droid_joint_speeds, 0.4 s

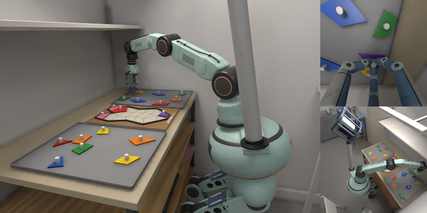R joints 33 52 38 7 76 -8, 572 -373 70, 7 -4 -100, 90 -43 8, 8, tips 0 -12 146, 10 6 146, -10 6 146. Torso joints 154. Base. Camera -13 917 404, 28 -90 -33, -96 -28 -4

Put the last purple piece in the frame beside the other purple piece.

[0.00, -0.04, 0.06, 0.00, -0.03, 0.00, 1.00, 0.000, 0.000, 0.000, 0.000, 0.000, 0.000, 0.000, 0.000, 0.000, 0.000, 0.000, 0.000, 0.000]
